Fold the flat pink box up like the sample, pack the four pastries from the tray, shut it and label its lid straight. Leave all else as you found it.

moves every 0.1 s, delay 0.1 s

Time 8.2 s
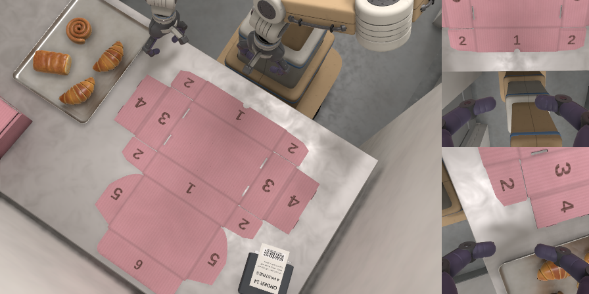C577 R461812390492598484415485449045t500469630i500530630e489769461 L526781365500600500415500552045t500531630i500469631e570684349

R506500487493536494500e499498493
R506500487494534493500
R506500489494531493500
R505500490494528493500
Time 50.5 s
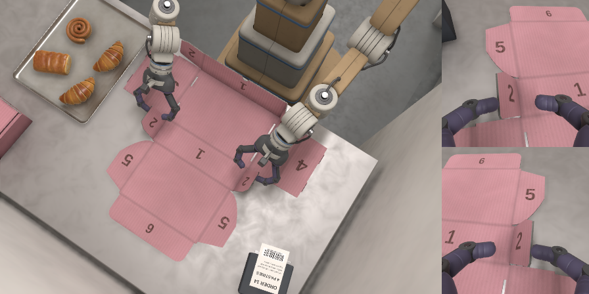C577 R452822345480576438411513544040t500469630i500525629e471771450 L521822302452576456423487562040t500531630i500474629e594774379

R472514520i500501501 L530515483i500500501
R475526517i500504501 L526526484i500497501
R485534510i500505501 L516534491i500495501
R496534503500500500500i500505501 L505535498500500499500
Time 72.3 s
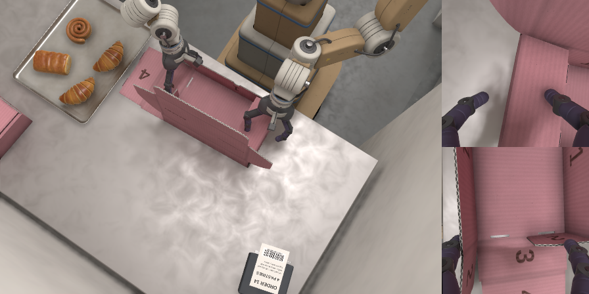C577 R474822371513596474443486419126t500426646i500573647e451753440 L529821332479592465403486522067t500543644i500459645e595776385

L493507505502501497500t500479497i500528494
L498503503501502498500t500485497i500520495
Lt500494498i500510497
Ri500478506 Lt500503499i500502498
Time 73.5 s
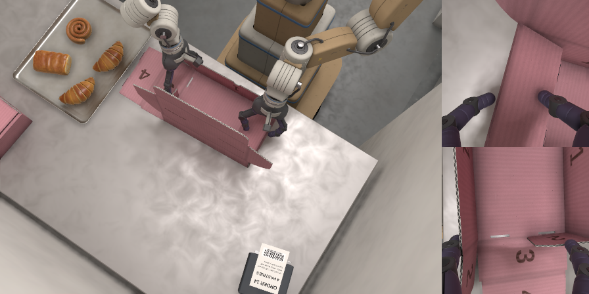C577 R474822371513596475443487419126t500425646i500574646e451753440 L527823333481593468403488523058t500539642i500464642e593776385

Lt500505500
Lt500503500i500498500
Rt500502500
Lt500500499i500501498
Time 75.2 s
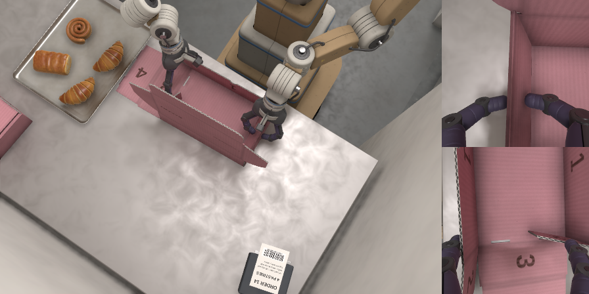C577 R474822371513596474443486419126t500425646i500574647e451753440 L526831332478590463412498547017t500518633i500485636e596778390

Ri500477505 L506509499497504504500t500494491i500506500
L507510500498503506500t500495494i500503498
L508512501498503506500t500491494i500506498
L508512501498502505500t500492496i500505498
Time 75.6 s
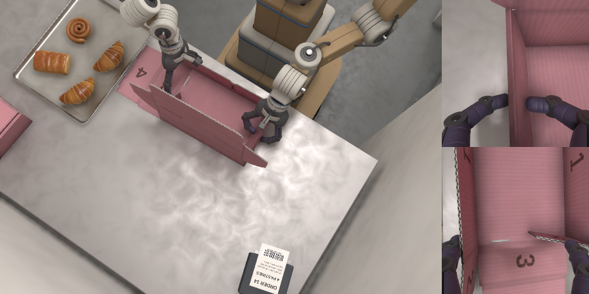C577 R473823372513596474443486419126t500425646i500574646e451753440 L527833331469587461415494553016t500520626i500487637e598779396

L508510499498502505500t500491495i500506498
L507510498498501503500t500491496
L506512499499500501500t500490496
Ri500476507 L505512499t500490496i500505499
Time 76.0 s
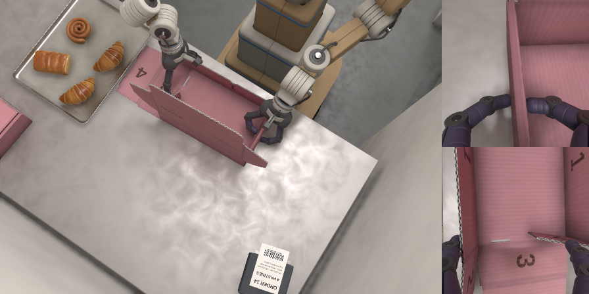C577 R473823372513596475443486419126t500425646i500575646e451753440 L527836331463583459417490555013t500519624i500489636e600780399

L505511498500499499500t500492498i500509495
L505509498499499498500t500495502i500520486
L505507499498498497500t500490500i500528478
L505504499498497496500t500484495i500532473
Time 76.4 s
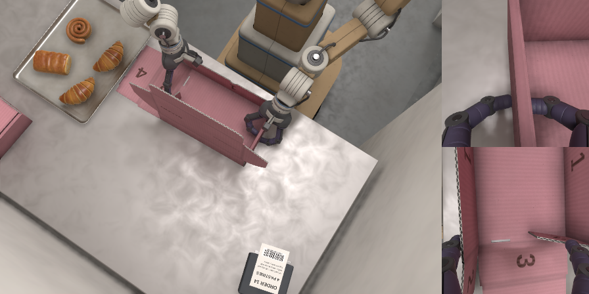C577 R474823372513596475443486419126t500425646i500575646e451753440 L528839331465583457416492554010t500518626i500492633e599780398

Ri500475507 L504500500498497495500t500483493i500529476
L504497500498497496500t500484492i500528477
L504496500498497497500
L504496499498497498500t500483490
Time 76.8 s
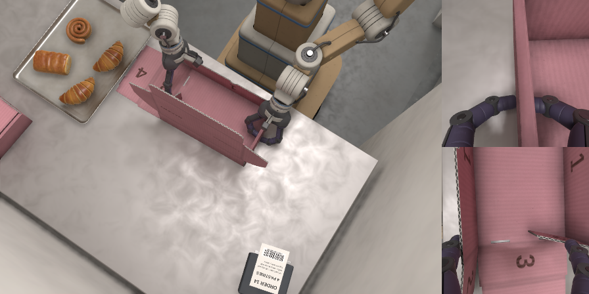C577 R474822371513596474443486419126t500425646i500574647e451753440 L529839330472584454414499551004t500516628i500496633e598779396

L504497499499498498500
hold
L503498498t500483489i500526477
L503498498499499500500
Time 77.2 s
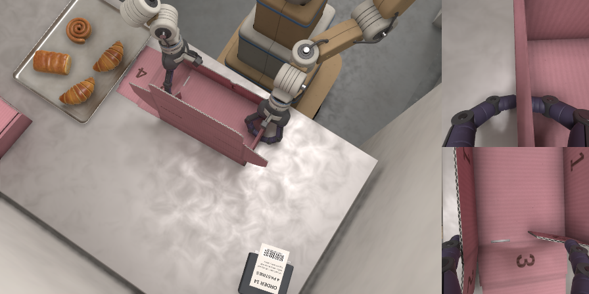C577 R474822371513596474443486419126t500425646i500574647e451753440 L529838331474584453413501550003t500516628i500497634e598779396

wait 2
L498498500t500483488i500525478
Ri500475506 L494498501499499499500
hold
Ri500475506 L495497501t500483487i500525479
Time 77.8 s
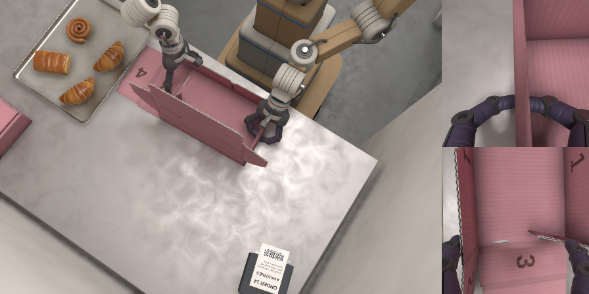C577 R474822371513596475443486419126t500425646i500574647e451753440 L528838331475584453413502550003t500516628i500496634e597779395

hold
hold
L496499502496499495500e492496490
L496501502494499491500
L497503500494498493500t500483486i500525480
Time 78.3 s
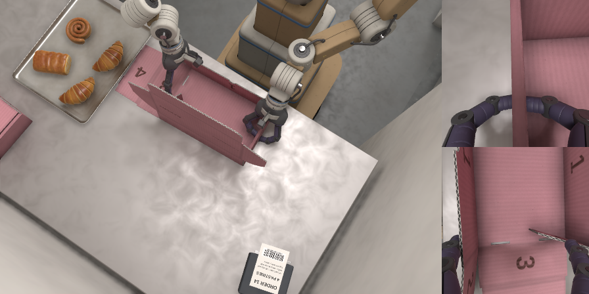C577 R474822371513596475443486419126t500425646i500574647e451752440 L528838331479584451414507550003t500516628i500496634e595778393

L497506500496498496500t500486490i500520486
L498509500t500495497i500508496
L498511500t500501500i500499500
L498512500t500504500i500497499
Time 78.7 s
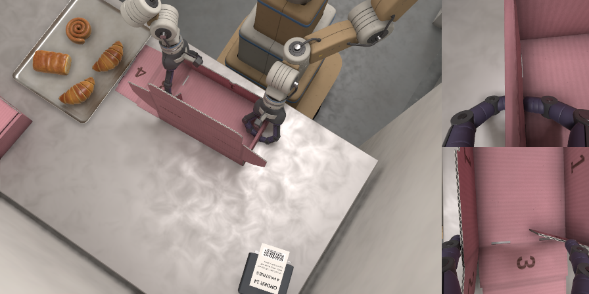C577 R474823372513596475443487419126t500425646i500575646e451752440 L528839331480585451414509550004t500516627i500495635e594777392

L498513500t500504500i500497499
Ri500474506
L499514500t500502500i500499500
hold
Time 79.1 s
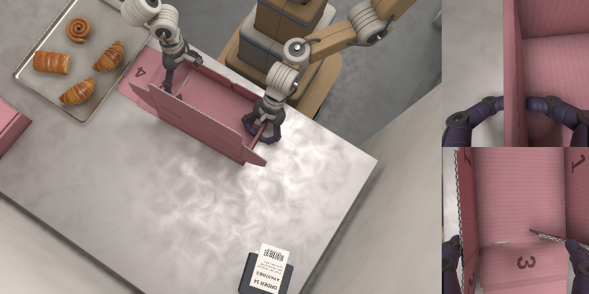C577 R474823372513596475443487419126t500425646i500575646e451752440 L528839331480585451414509551011t500520627i500492634e594777392

hold
Lt500500501
hold
L499512500
L498505500
Ri500473507 L498499500t500495501i500509494
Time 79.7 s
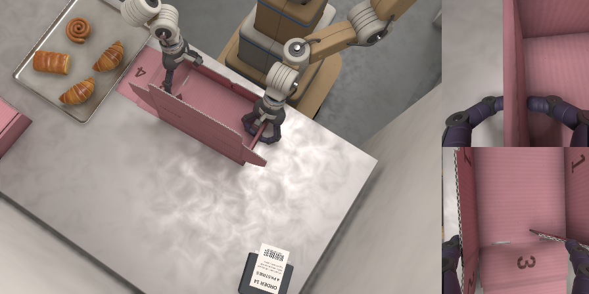C577 R474823372513596475443487419126t500425646i500574646e451752440 L528839331481585452414509551012t500521628i500492634e594777392

L498498500t500488497i500519486
Lt500483492i500526478
L498499501t500484491i500527476
Lt500483490i500528476
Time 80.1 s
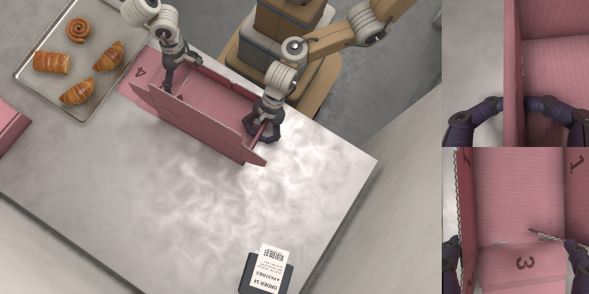C577 R474822371513596474443486419126t500425646i500573647e451753440 L528838331482584450414511549004t500516629i500495632e593777392

hold
Rt500501501i500475506
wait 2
Rt500502501 L499500500497500499500
hold
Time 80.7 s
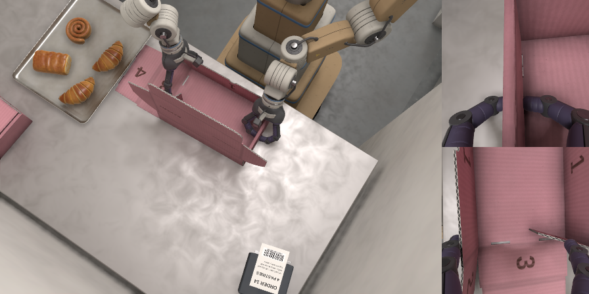C577 R474822371513596475443486419126t500424646i500574647e451752440 L528838331482584449414512549004t500515629i500495632e593777392

L499503500497500499500
Rt500503501 L499507500t500487492i500523482
L499509500t500496498i500509495
L499511500t500501500i500499500
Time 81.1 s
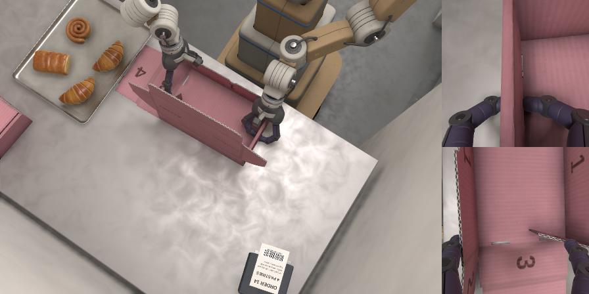C577 R474822372513596475443487419126t500426646i500574647e451752440 L528839331483584449414512549004t500515628i500494633e593777392

Rt500502500i500475507 L500512500t500504501i500498500
Rt500501500 L500513500
hold
hold
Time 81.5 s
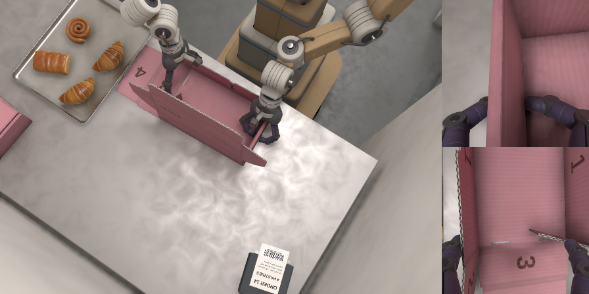C577 R473822372513596474443486419126t500427646i500574647e451752440 L527840331484584449414514549013t500518629i500489634e591776392

hold
Rt500499500i500476506 L504501499i500505498
L504494499t500494502i500505497
L503494499t500495499i500510493
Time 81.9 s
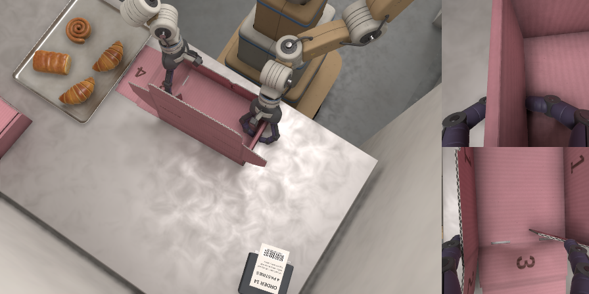C577 R474822371513596474443486419126t500425646i500573647e451753440 L527839331485584448414515548012t500518630i500489634e591776392

R503507505 Lt500488494i500519486
Rt500501500 Lt500485489i500526479
L501497501t500485490i500527478
Ri500477505 Lt500484490i500528478
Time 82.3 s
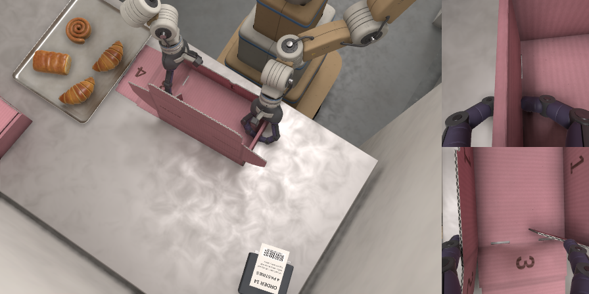C577 R474822371513596474443486419126t500425646i500573647e451753440 L527839331485583447413515548004t500513629i500493631e591777392

Ri500478505
Lt500484489i500528477
hold
hold
L501499500502501504500
